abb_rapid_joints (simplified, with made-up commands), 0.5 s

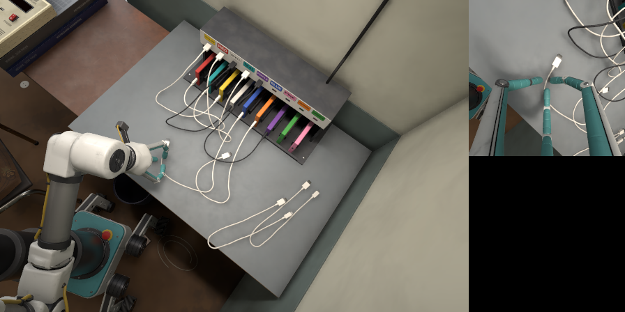R joints -18 -2 -11 132 -15 -96 86, 364 -240 15, 32 -12 -94, 11 -98 17, 20, tips 0 -17 199, 12 7 199, -15 9 199. Torso joints 465. Base. Camera 180 -464 841, 32 3 -95, 33 -94 8
MoveAbsJ [-17.7,-2.2,-10.6,131.9,-15.3,-96.4,86.2], v10, fine, tool0;
g_MoveTo 19.8;
Set_thumb [0.0,-17.3,198.9];
Set_index [12.3,7.0,198.9];
Set_middle [-15.1,8.9,198.8];
Set_torso [465.3];
Set_base [0.0,0.0,0.0];

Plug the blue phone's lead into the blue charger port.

MoveAbsJ [-20.2,-2.4,-10.9,135.6,-16.3,-92.4,86.4], v40, fine, tool0;
g_MoveTo 19.5;
Set_thumb [0.0,-16.1,199.6];
Set_index [14.2,8.2,199.8];
Set_middle [-14.2,8.1,199.9];
Set_base [0.0,0.1,0.0];
